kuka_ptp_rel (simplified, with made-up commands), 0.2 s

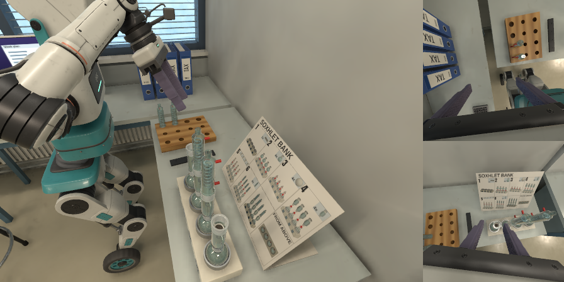R joints 149 58 -105 115 -73 102 70, 406 -291 399, 42 -13 -90, -29 -96 1, 56. L joints 137 67 -94 117 -53 115 -121, 300 299 352, 0 0 -100, 0 -100 0, 128. Torso joints 324. Base. Camera 322 -805 672, 25 73 -63, 95 -31 2

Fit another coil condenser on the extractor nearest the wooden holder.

R: PTP_REL {A1 -1.35, A2 -2.84, A3 0.28, A4 3.85, A5 2.17, A6 -6.00, A7 -0.77}
L: PTP_REL {A1 -0.03, A2 0.03, A3 -0.01, A4 0.09, A5 -0.02, A6 -0.05, A7 0.03}
